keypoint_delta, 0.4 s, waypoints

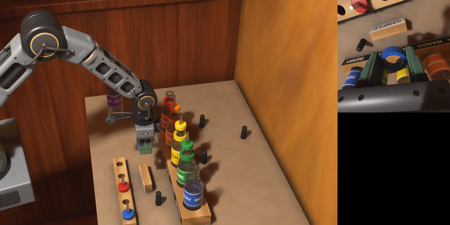R -74 1027 1116, 0 100 0, -11 0 99, 42. Base. Camera 1178, 0 63 78, 100 0 0

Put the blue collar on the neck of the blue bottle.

R587430379504499507500500494 B500500500
